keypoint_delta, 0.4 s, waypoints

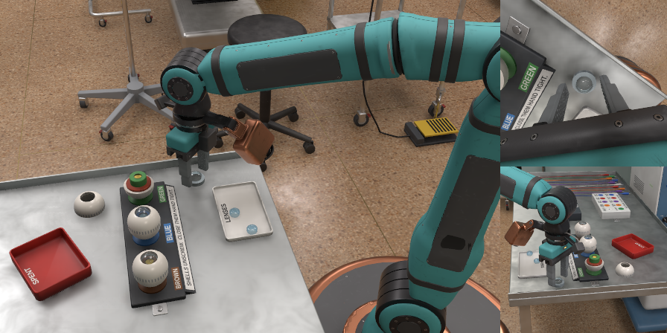R -102 772 929, 0 100 0, 50 0 87, 49. Camera 1655, 1 63 78, 100 -1 0

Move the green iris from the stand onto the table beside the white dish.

R445436468506500500491501496
